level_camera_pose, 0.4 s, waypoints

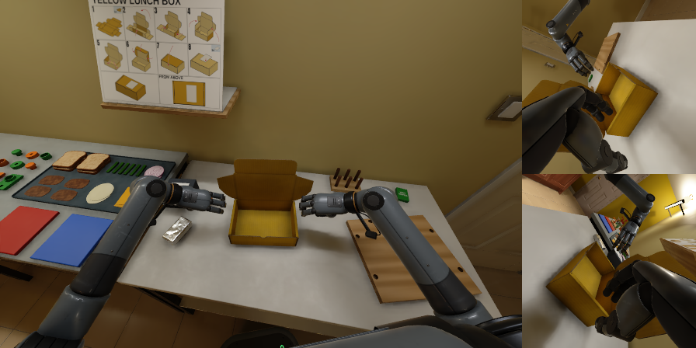R 176 573 360, -21 91 37, -97 -24 3, 34, tips 17 21 123, 26 72 124, 6 72 124, -15 72 121. L -182 575 383, 15 89 42, -98 10 14, 67, tips 16 -5 123, 27 -89 125, 6 -89 125, -16 -87 121. Base. Camera 1503, 0 72 69, 100 0 0
R544643340479591537403476503034t500500500i500500500m500500500r500500500 L454644346515589542402510514067t500500500i500500500m500500500r500500500 B500500500

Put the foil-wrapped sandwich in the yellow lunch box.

R558640342466594501406466505034t500499500m500499500 L418645336506600506409503541083t500509500i501492500m500491500r499490500
